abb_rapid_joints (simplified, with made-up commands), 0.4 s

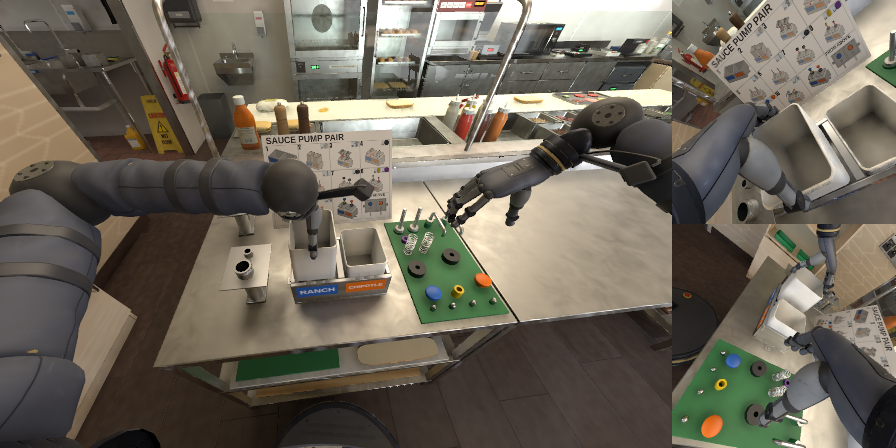R joints 86 63 -70 92 122 -89 -60, 486 -286 233, 0 0 -100, -5 100 0, 96, tips 15 -12 123, 21 106 124, 4 106 125, -13 107 122, -28 104 102. L joints 94 33 -86 125 59 -99 98, 473 76 197, 1 -1 -100, -99 -17 -1, 96, tips 15 20 119, 22 -113 120, 4 -111 122, -12 -111 119, -28 -105 101. Torso joints 648. Base. Camera 131 4 562, 71 4 -70, 5 -100 0
T_ROB_R: MoveAbsJ [85.8,63.3,-70.2,91.9,121.7,-88.7,-60.3], v10, fine, tool0;
T_ROB_R: g_MoveTo 96.0;
T_ROB_R: Set_thumb [15.0,-12.1,123.1];
T_ROB_R: Set_index [21.1,105.7,124.2];
T_ROB_R: Set_middle [4.0,106.4,125.3];
T_ROB_R: Set_ring [-12.5,106.8,121.6];
T_ROB_R: Set_little [-28.2,104.4,102.2];
T_ROB_L: MoveAbsJ [94.3,32.6,-85.8,124.6,59.4,-99.4,98.1], v10, fine, tool0;
T_ROB_L: g_MoveTo 96.0;
T_ROB_L: Set_thumb [15.4,19.6,118.8];
T_ROB_L: Set_index [22.0,-113.1,119.9];
T_ROB_L: Set_middle [4.2,-111.4,122.5];
T_ROB_L: Set_ring [-11.8,-111.2,119.2];
T_ROB_L: Set_little [-27.7,-105.2,101.4];
Set_torso [647.8];
Set_base [0.0,0.0,0.0];

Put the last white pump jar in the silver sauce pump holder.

T_ROB_R: Set_thumb [14.9,-12.0,123.1];
T_ROB_R: Set_index [21.1,105.6,124.3];
T_ROB_R: Set_middle [3.9,106.3,125.3];
T_ROB_R: Set_ring [-12.6,106.7,121.6];
T_ROB_R: Set_little [-28.2,104.3,102.2];
T_ROB_L: MoveAbsJ [96.2,32.8,-85.5,124.4,61.4,-99.2,97.9], v40, fine, tool0;
T_ROB_L: Set_thumb [12.9,11.8,120.8];
T_ROB_L: Set_index [20.9,-102.8,123.5];
T_ROB_L: Set_middle [4.1,-105.2,123.9];
T_ROB_L: Set_ring [-11.1,-104.4,121.4];
T_ROB_L: Set_little [-28.0,-104.6,101.8];
